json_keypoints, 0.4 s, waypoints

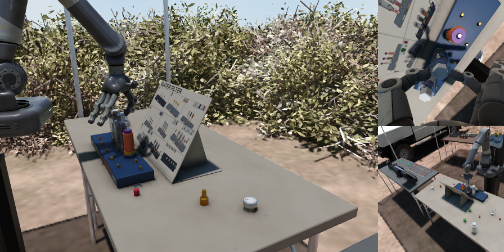R 433 72 184, -1 0 -100, -74 -67 1, 41, tips 0 -34 157, 30 119 162, 0 31 160, -30 117 164. Base. Camera 495 -1128 518, 17 94 -31, 98 -19 -2
{"arm": {"points": [434.2, 71.9, 304.1, 456.2, 92.3, 183.9, 410.6, 51.0, 184.3], "thumb": [0.0, -33.9, 157.4], "index": [30.3, 119.3, 161.8], "middle": [0.0, 30.9, 160.2], "ring": [-30.3, 116.6, 163.9]}, "base": [0.0, 0.0, 0.000]}

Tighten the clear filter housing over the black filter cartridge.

{"arm": {"points": [434.2, 71.3, 306.5, 434.1, 101.7, 186.4, 432.9, 40.2, 186.6], "thumb": [0.0, -33.7, 157.4], "index": [30.3, 124.3, 157.8], "middle": [0.0, 31.5, 160.5], "ring": [-30.3, 123.9, 157.6]}, "base": [-0.1, 0.0, 0.000]}
